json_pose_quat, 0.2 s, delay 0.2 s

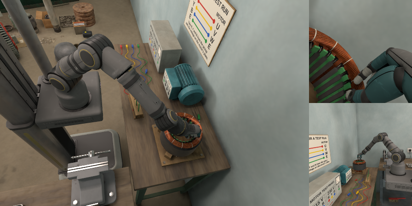R 544 -307 981, 19 -5 -98, 97 -14 19, 6, tips 13 26 105, 13 52 106, 6 37 62. Base. Camera 241 -567 1653, 22 55 -81, 97 -23 11
{"arm": {"position": [0.544, -0.307, 0.981], "rotation": [0.079, 0.751, 0.653, 0.055], "gripper": 0.006, "thumb": [0.013, 0.026, 0.105], "index": [0.013, 0.052, 0.106], "middle": [0.006, 0.037, 0.062]}, "base": [0.000, 0.000, 0.000]}

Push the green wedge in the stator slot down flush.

{"arm": {"position": [0.542, -0.307, 0.962], "rotation": [0.082, 0.776, 0.622, 0.066], "gripper": 0.007, "thumb": [0.013, 0.025, 0.105]}}
